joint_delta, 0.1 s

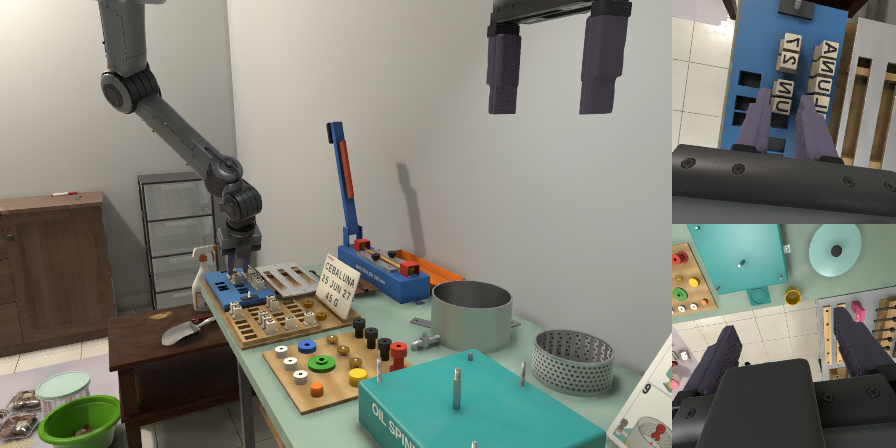R joints -27 118 4 127 -55 5 137, 339 -412 460, 0 0 -100, 0 -100 0, 94. L joints -5 44 -48 84 -17 -70 -22, 237 415 76, 0 50 -87, 100 0 0, 27. Torso joints 733. Base. Camera -26 -740 455, 41 88 -23, 90 -43 -2

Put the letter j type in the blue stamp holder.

R501500500500500500500500 L499487510523488466503500 B500500500
